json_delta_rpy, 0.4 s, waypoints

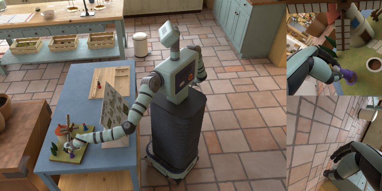R 142 -597 596, -50 -61 -61, 86 -35 -36, 30, tips 13 18 105, 17 61 105, 4 60 106. L 232 807 925, 13 11 -99, -82 -54 -17, 10, tips 13 -24 104, 17 -47 104, 3 -47 106. Base. Camera -709 1004 2134, 53 -50 -68, -73 -68 -6

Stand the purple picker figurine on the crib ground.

{"right": {"position": {"x": -0.4, "y": 0.2, "z": 0.3}, "rotation": {"roll": 0.3, "pitch": -0.1, "yaw": 0.0}, "thumb": {"thumb_x": 0.1, "thumb_y": 0.0, "thumb_z": 0.0}, "index": {"index_x": 0.0, "index_y": -0.8, "index_z": 0.0}}, "left": {"position": {"x": 0.6, "y": 0.0, "z": -6.3}, "rotation": {"roll": 0.5, "pitch": 5.4, "yaw": 0.0}, "grip": 0.00, "thumb": {"thumb_x": 0.1, "thumb_y": -8.3, "thumb_z": -1.9}, "index": {"index_x": -0.4, "index_y": 4.7, "index_z": -1.8}, "middle": {"middle_x": 0.0, "middle_y": 4.3, "middle_z": -2.1}}, "base": {"forward": -0.2, "left": 0.3, "turn_left": 0.0}}
